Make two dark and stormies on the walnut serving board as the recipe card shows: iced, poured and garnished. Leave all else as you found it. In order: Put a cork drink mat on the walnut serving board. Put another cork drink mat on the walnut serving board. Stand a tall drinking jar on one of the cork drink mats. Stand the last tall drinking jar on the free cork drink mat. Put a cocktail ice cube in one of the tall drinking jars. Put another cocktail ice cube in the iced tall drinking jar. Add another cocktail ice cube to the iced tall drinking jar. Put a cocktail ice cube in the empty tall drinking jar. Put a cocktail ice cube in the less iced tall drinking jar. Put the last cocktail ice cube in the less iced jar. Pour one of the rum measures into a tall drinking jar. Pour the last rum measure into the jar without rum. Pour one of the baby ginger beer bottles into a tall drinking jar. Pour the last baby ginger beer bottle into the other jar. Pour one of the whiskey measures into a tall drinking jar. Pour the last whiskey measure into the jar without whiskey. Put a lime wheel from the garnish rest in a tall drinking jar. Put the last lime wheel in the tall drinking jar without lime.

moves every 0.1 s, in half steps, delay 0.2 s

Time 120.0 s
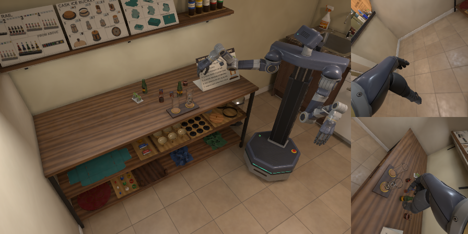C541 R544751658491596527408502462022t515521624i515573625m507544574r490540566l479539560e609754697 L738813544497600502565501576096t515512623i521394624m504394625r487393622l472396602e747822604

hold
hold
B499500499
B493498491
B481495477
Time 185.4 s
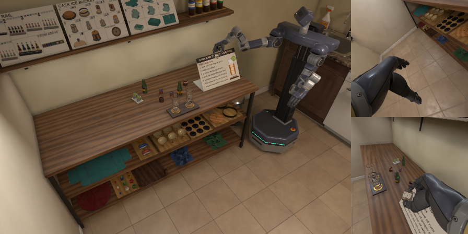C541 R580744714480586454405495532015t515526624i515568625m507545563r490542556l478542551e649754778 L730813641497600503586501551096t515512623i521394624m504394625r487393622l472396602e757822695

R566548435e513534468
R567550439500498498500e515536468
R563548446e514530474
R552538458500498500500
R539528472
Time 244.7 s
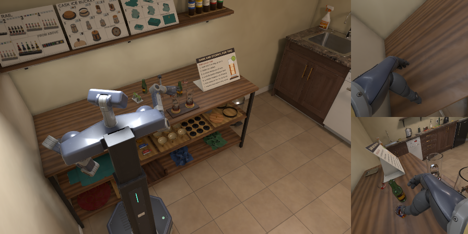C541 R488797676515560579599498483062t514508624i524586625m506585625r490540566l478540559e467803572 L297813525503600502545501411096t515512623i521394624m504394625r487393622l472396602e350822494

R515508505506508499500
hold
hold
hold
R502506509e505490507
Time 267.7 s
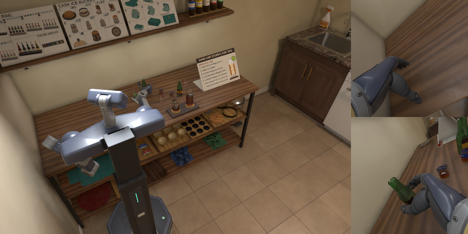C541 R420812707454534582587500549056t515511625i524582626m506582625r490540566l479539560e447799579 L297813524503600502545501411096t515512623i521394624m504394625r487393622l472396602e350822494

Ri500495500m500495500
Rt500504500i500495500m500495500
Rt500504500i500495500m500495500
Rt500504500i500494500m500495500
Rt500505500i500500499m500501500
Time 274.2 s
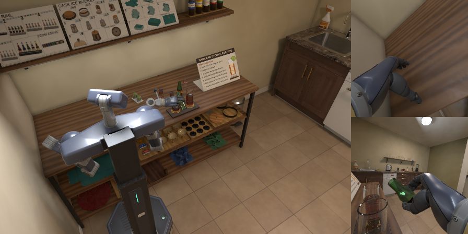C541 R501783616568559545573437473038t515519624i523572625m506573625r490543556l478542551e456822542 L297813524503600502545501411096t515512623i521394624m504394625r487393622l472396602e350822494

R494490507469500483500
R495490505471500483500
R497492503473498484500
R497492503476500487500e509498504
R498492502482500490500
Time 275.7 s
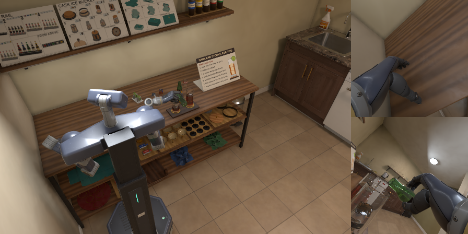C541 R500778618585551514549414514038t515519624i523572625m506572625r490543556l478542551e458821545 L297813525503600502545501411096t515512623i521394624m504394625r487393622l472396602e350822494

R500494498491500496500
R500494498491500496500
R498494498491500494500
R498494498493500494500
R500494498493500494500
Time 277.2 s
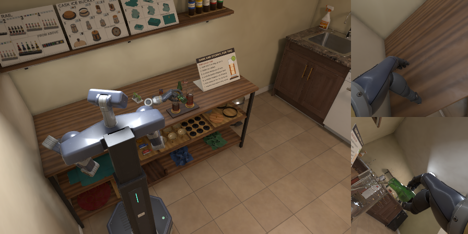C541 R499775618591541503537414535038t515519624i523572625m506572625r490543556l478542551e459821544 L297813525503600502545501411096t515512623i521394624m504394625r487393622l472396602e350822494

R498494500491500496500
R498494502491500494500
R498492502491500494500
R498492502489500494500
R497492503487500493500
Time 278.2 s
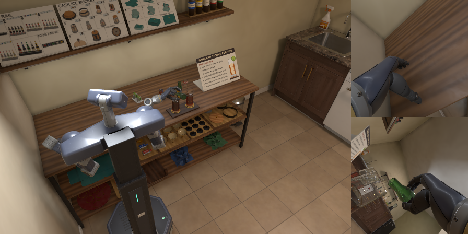C541 R498771620596529495527420553038t515519624i524572625m506572625r490543556l478542551e459821546 L297813524503600502545501411096t515512623i521394624m504394625r487393622l472396602e350822494

R498494502493500496500
hold
hold
hold
R501498496
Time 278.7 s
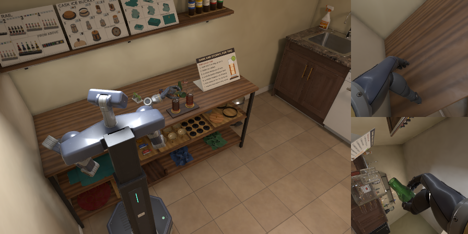C541 R497770622597525493524423559038t515519624i524572625m507573625r490543556l478542551e459821547 L297813524503600502545501411096t515512623i521394624m504394625r487393622l472396602e350822494

hold
hold
hold
hold
hold
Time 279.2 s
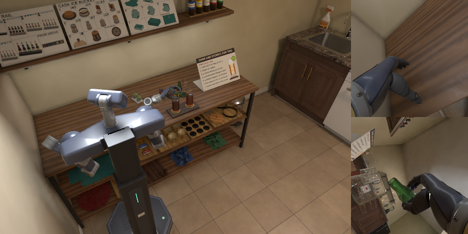C541 R497770621597525494524423559038t515519624i524572625m507573625r490543556l478542551e459821546 L297813524503600502545501411096t515512623i521394624m504394625r487393622l472396602e350822494

hold
hold
hold
R503500495505500503500
R504502491513500507500
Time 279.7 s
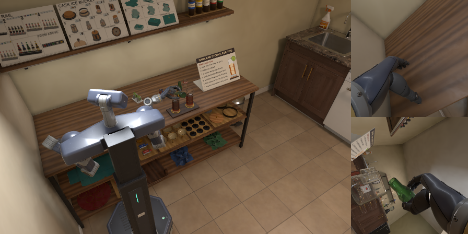C541 R497770621597525494524423559038t515519624i524572625m507573625r490543556l478542551e459821546 L297813524503600502545501411096t515512623i521394624m504394625r487393622l472396602e350822494

R507504487522500511500
R508506483528500514500
R508508483529500517500
R505508485531500519500
R505506489529500517500e505498505
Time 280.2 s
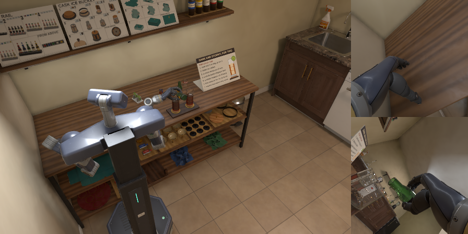C541 R499772619594535499531416545038t515519624i524572625m507573625r490543556l478542551e459821546 L297813524503600502545501411096t515512623i521394624m504394625r487393622l472396602e350822494

R504504491527500516500
R505492489521498515500
R503476488513496513500
R490462500513492515500
R475456513518488520500
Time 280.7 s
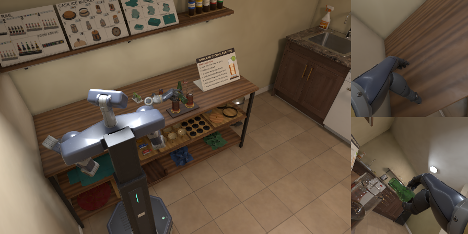C541 R500773617587548510544414525038t515519624i524572625m507573625r490543556l478542551e459821546 L297813525503600502545501411096t515512623i521394624m504394625r487393622l472396602e350822494

R461462530520484523500
R449472546520482523500
R442484557520482523500
R439494564522482523500
R436500568521480525500
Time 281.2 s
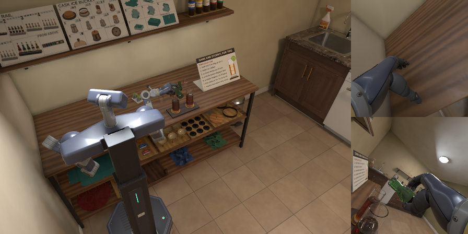C541 R490764626574560530558420518038t515519624i524572625m507573625r490543556l478542551e459815559 L297813525503600502545501411096t515512623i521394624m504394625r487393622l472396602e350822494

R436504570519480525500e483478533
R438508570520480523500e483480529
R439512573519480525500e481484522
R439516573519480525500e477486520
R439518573517480524500e478486518
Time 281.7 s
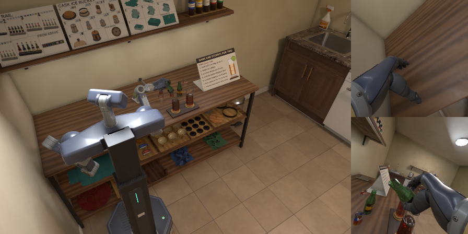C541 R472766647552567553572432515038t515519624i524572625m507573625r490543556l478542551e453809569 L297813524503600502545501411096t515512623i521394624m504394625r487393622l472396602e350822494

R439520573517480526500e480486516
R441522571514480528500
R442524569514480528500
R442526569514480528500
R446528568512480529500
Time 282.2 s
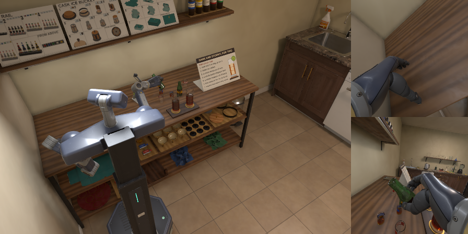C541 R454772668523567570584449521038t515519624i524572625m507573625r490543556l478542551e448805574 L297813525503600502545501411096t515512623i521394624m504394625r487393622l472396602e350822494

R447532566512480529500
R447532564512482529500
R447534562512482529500
R450538559512484531500
R451542557512484531500
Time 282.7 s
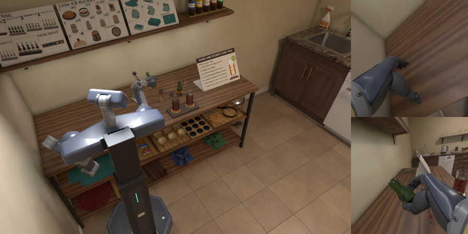C541 R437781688492561579590471531038t514519624i524572625m507573625r490543556l478542551e443802577 L297813525503600502545501411096t515512623i521394624m504394625r487393622l472396602e350822494

R454546553512484531500
R459550548512484531500
R465558539512484529500t504531491m499485494
R473564531512484527500
R484564517510488521500e509508496
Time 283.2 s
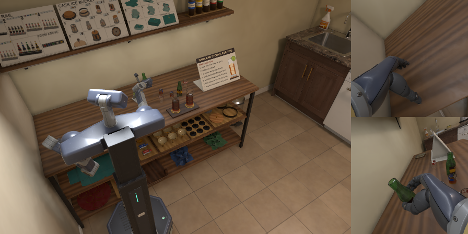C541 R423794703464546582590494543038t514519624i524572625m507573625r490543556l478542551e440799579 L297813525503600502545501411096t515512623i521394624m504394625r487393622l472396602e350822494

R497556505508494512500e511510494
R502542498e505506495
R503530497
R501520496
R501514496500498500500t503524494i499488497m500489496
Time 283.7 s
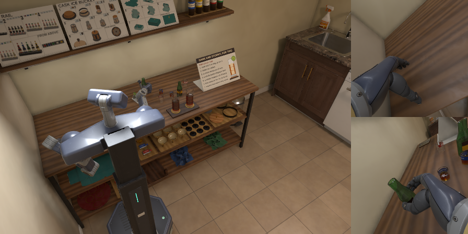C541 R420809707453535581587503549038t515519624i524572625m506572625r490543556l478542551e441801578 L297813525503600502545501411096t515512623i521394624m504394625r487393622l472396602e350822494

Rt501508499i500496499m500496499
Rt500499500i500501500m500501500
Rt499498500i500502500m500502500
Rt500497500i500503500m500503500
Rt500497500i500504500m500504500
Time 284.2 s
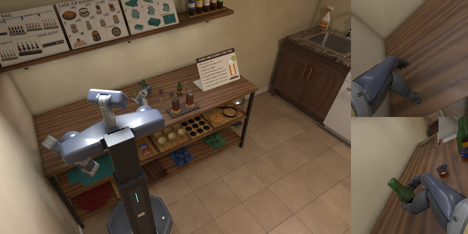C541 R420811707453535581587503550041t515517624i524573625m506574625r490543556l478542551e441801577 L297813524503600502545501411096t515512623i521394624m504394625r487393622l472396602e350822494

Rt500489499i500511500m500511500r500498504l501498503
Rt500491500r500499504l500499503
Rt500494500r500498507l500499504
Rt500499500r500500504l500499502
Rt500501500r500500504l501498504
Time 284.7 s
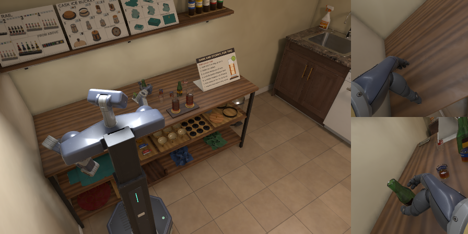C541 R420811707453535581587503550062t515507624i524584625m506584625r490542559l478541554e441801577 L297813524503600502545501411096t515512623i521394624m504394625r487393622l472396602e350822494

Rr500500502
Rr500500502l501499503
Rr500500502
Rl500500502
R501498494r500499501
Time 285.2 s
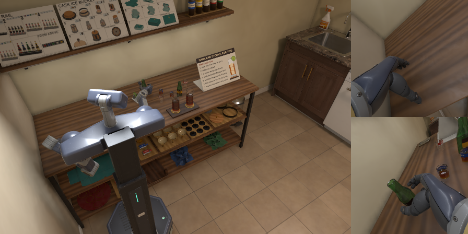C541 R420811707453535581587503550063t515507624i524585625m506586625r490541564l479539558e441801577 L297813524503600502545501411096t515512623i521394624m504394625r487393622l472396602e350822494

R510492482
R519484467
R527478453
R531476443
R534474440
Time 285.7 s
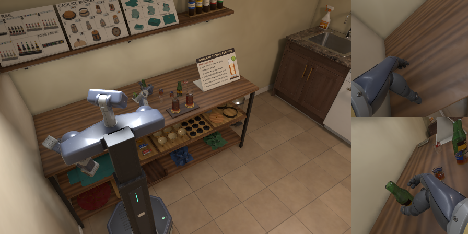C541 R422809702453535581587503550063t515507624i524585625m506586625r490540566l478539560e443804574 L297813525503600502545501411096t515512623i521394624m504394625r487393622l472396602e350822494

R535474442500502500500t500505500i500495500m500496500
R549474445494504499500t500506500m500495500
R564474451488508497500t500506500i500495500
R580478462480510496500t500501500i500499500m500499500
R593488477475512492500t501508500i500496500m500497500l501500499e528490514
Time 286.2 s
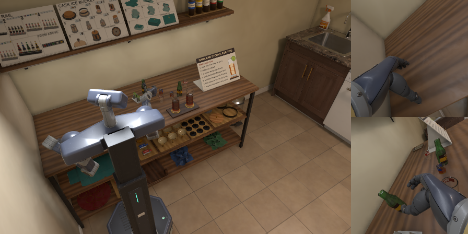C541 R434803687455538581588504547055t515512624i524581625m506582625r490540566l478539560e448814563 L297813524503600502545501411096t515512623i521394624m504394625r487393622l472396602e350822494

R599496487475514492500t500502500i500498500l501500500e530484523
R599504489477518493500t501510500i500495500m500495500r500500499l501500499
R594512484483522492500t500499500i500500501m500499500r500500501l500500501
R591518479492526490500i500501500
R586526470500528492500r500500501
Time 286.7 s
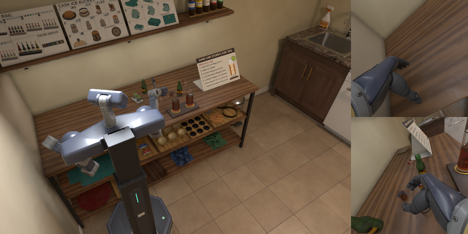C541 R460803682469557576594507533043t516519624i524577625m506577625r490540565l479539559e454812565 L297813525503600502545501411096t515512623i521394624m504394625r487393622l472396602e350822494

R579528468504528493500
R557530484503524495500
R534528501501518496500l500500499
R515518505
hold
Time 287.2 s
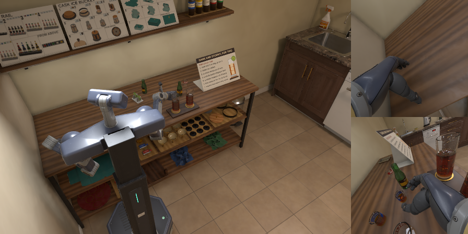C541 R480810677491558581599501510047t515516624i524579625m506578625r490540566l479539560e456814561 L298813524503600502545501411096t515512623i521394624m504394625r487393622l472396602e350822494

hold
hold
R499508512
R498520528
R496528538
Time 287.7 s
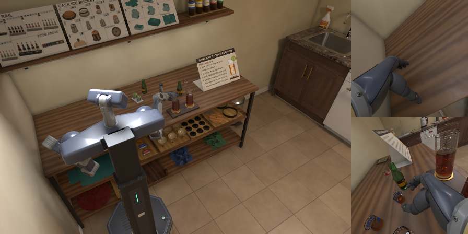C541 R482812678493558581600500508047t515516624i524579625m506578625r490540566l478539559e455814562 L297813524503600502545501411096t515512623i521394624m504394625r487393622l472396602e350822494

R495528540
R495522532
R498514520
R498506508
R500500502
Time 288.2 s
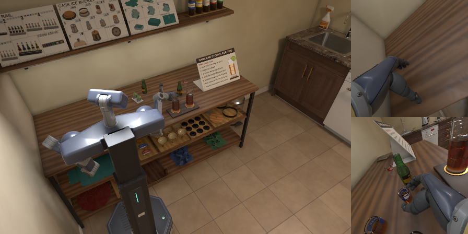C541 R481819688493559581600500508047t515516624i524579625m506578625r490540566l478539559e455810567 L297813525503600502545501411096t515512623i521394624m504394625r487393622l472396602e350822494

hold
Rt500504500i500496500m500496500
Rt500505500i500495500
Ri500495500m500496500
Rt500504500i500495500m500496500
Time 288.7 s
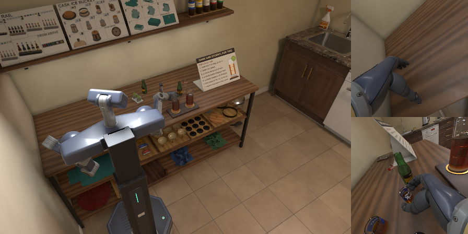C541 R481820689493558581600500508044t515517624i524577625m506576625r490540566l478539559e455809568 L297813524503600502545501411096t515512623i521394624m504394625r487393622l472396602e350822494

Rt500504500i500495500m500496500
Ri500495500m500496500
Rt500504500i500495500m500496500
Rt500504500i500495500m500496500
Rt500499500i500501500m500496500
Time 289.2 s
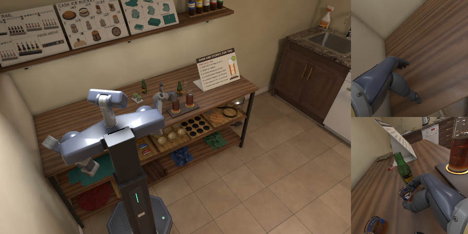C541 R481820689493558581600500508032t515523624i524570625m506570625r490540566l478539559e455809568 L297813525503600502545501411096t515512623i521394624m504394625r487393622l472396602e350822494

Rt500504499i499497499m500499500
Rt501513497i499493498m500496498r500500497l501501498
Rt501522494i499489497m500493497
Rt502523493i499488497m500491496r500500497l501501497
Rm500490497r500500497
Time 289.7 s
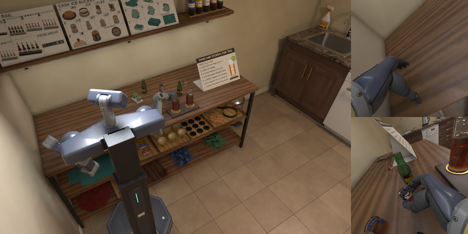C541 R481820689493558581600500508029t515524624i524568625m506568625r490540565l479539558e455809568 L297813525503600502545501411096t515512623i521394624m504394625r487393622l472396602e350822494

Ri498487497r500500497l501500498
Rt502521494m499490497r500500497l500500498
Rr500500497l500500498
R501494496
R500482498r500501497l500501498
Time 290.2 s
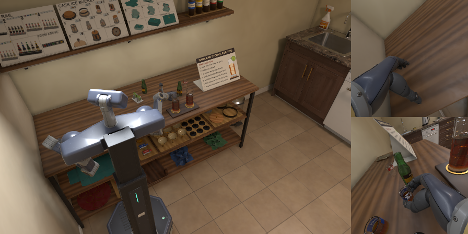C541 R481820689493558581600500508027t515526624i524568626m506568625r490540561l479540555e455809568 L297813525503600502545501411096t515512623i521394624m504394625r487393622l472396602e350822494

R500468498
R500448498e508488512
R501432494r500501498l500501498
R512418490500498500500
R519410486500494500500
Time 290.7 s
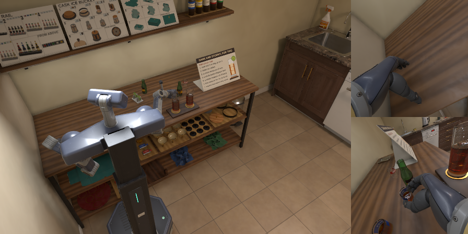C541 R481812688493558581600500508027t515526624i524568626m506568625r490541558l478541552e456808570 L297813525503600502545501411096t515512623i521394624m504394625r487393622l472396602e350822494

R531408478500494500500r500502499
R541410470500494500500
R549416464500494500500
R556424459500492500500e536484506
R561434454500492500500e541488501
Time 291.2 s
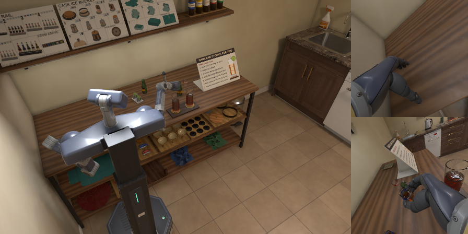C541 R489789683489559580599500513027t515526624i524568626m506568625r490543556l478542551e459804574 L297813525503600502545501411096t515512623i521394624m504394625r487393622l472396602e350822494

R568440449500492500500
R572452444500492500500
R572460440500490498500
R573474436500492500500
R576484435500492500500
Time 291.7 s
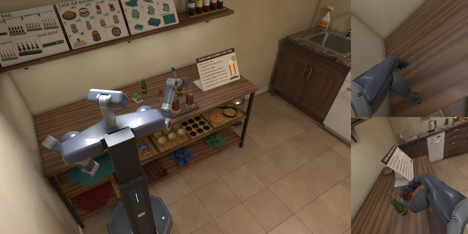C541 R507773670483559579598500520027t515526624i524568626m506568625r490543556l478542551e469801574 L298813525503600502545501411096t515512623i521394624m504394625r487393622l472396602e350822494

R576494433500492500500
R575502430500492500500e538508467
R570510433500494500500
R565516436500494500500
R555518445502494500500
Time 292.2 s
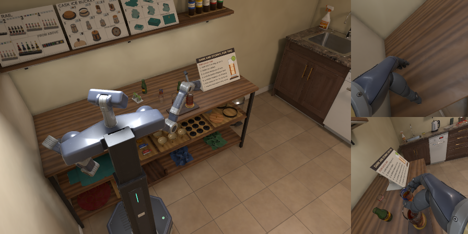C541 R527771652478559578596500528027t515526624i524568626m506568625r490543556l478542551e479802567 L298813525503600502545501411096t515512623i521394624m504394625r487393622l472396602e350822494

R542516456502494500500
R521512472500496500500
R503508486500496500500
R495504495
hold
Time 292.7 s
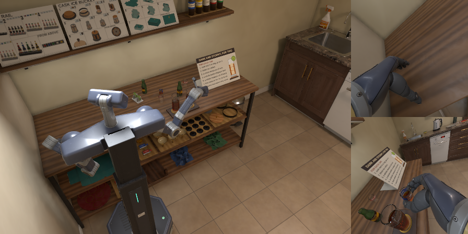C541 R538776641474559577595500533027t515526624i524568626m506568625r490543556l478542551e484804561 L298813524503600502545501411096t515512623i521394624m504394625r487393622l472396602e350822494

Rt504521494
hold
hold
hold
hold
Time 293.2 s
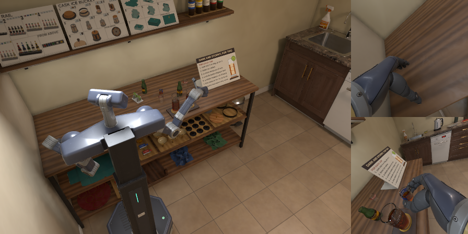C541 R538777641473559576594500533027t516525624i524568626m506567625r490543556l478542551e484804561 L298813525503600502545501411096t515512623i521394624m504394625r487393622l472396602e350822494

hold
R496496499497500495500
R489494504494500489500
R482494506489500483500
R477494509486500479500t501521494
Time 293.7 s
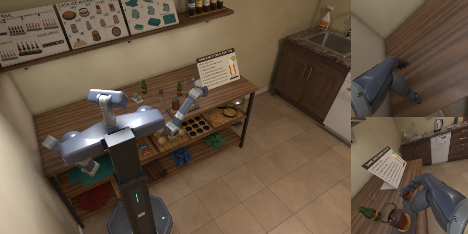C541 R537776642475560576594498533027t516525624i524568626m506567625r490543556l478542551e484804561 L298813525503600502545501411096t515512623i521394624m504394625r487393622l472396602e350822494

R475492511486500472500
R475492511484500470500
R475494511482500469500
R475494511482500469500
R477494511482500469500e502498502
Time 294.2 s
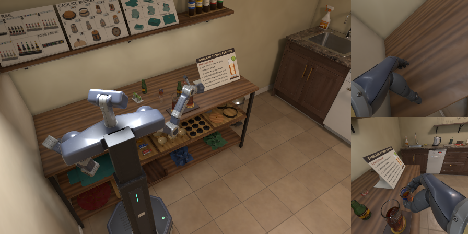C541 R532776645491574566592481535027t515525624i524568626m506567625r490543556l478542551e482804562 L298813525503600502545501411096t515512623i521394624m504394625r487393622l472396602e350822494

R477494509482500469500
R480494506482500469500
R482496506482498469500
R487496505484498472500
R489498504485500474500
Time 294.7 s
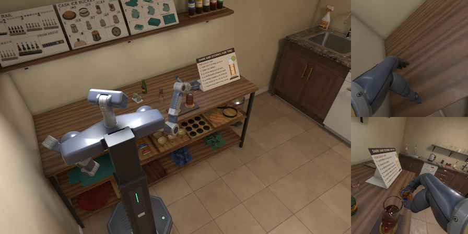C541 R527775647514584552583462540027t515525624i524568626m506567625r490543556l478542551e482804563 L298813525503600502545501411096t515512623i521394624m504394625r487393622l472396602e350822494

R491498502487500477500
R494500501488500479500
R494498499490500479500
R494498499488500479500
R494500499488500481500
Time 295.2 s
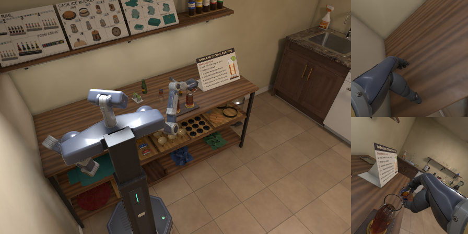C541 R526776648533585541573449546027t515525624i524568626m506567625r490543556l478542551e482804563 L298813525503600502545501411096t515512623i521394624m504394625r487393622l472396602e350822494

R494500501490500481500
R496500501490500481500
R496498499488500479500
R494498499488500479500
R496500499490500481500
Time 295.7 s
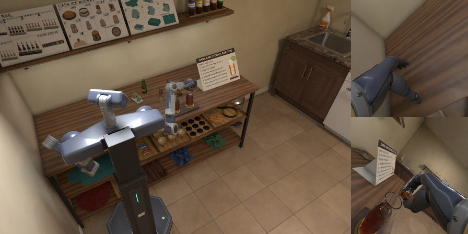C541 R525776649549581531563442552027t515525624i524568626m506567625r490543556l478542551e481804563 L298813525503600502545501411096t515512623i521394624m504394625r487393622l472396602e350822494

R496500499490500481500e505500495
R496500499488500479500
R496500499488500479500
R494500499490500481500
R494498499490500481500
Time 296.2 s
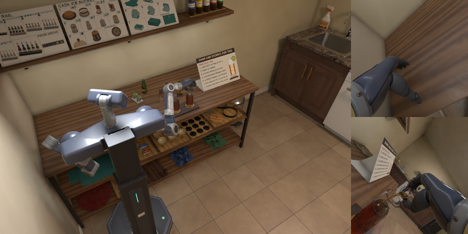C541 R524776649564573523551437559027t515525624i524568626m506567625r490543556l478542551e482805562 L298813525503600502545501411096t515512623i521394624m504394625r487393622l472396602e350822494

R494496499488500481500
R494496501488500479500
R494496501488500479500
R494496501488500479500
R494496501488500479500
